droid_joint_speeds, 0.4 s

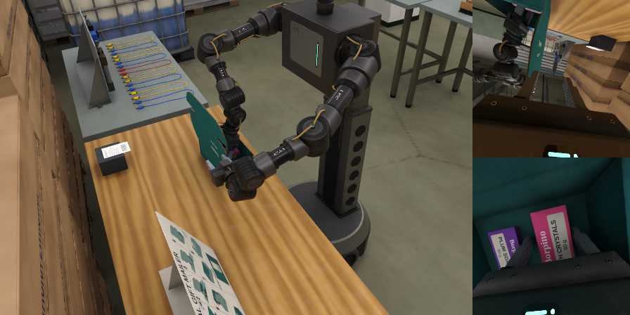R joints 87 0 -126 94 -56 -26 5, 515 -48 17, 35 -1 -94, -2 -100 0, 77. L joints 70 29 -77 40 -63 68 16, 636 182 202, -3 -99 -13, 100 -3 -2, 50. Torso joints 781. Base. Camera 1050 1254 1117, -33 -71 -62, -88 47 -7

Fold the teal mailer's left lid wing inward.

[0.00, 0.01, 0.00, 0.00, 0.01, 0.00, -0.01, 0.29, -0.63, 0.20, 1.14, 0.87, -0.23, -0.83, 0.16, 0.55, 0.000, 0.000, 0.000, 0.000]
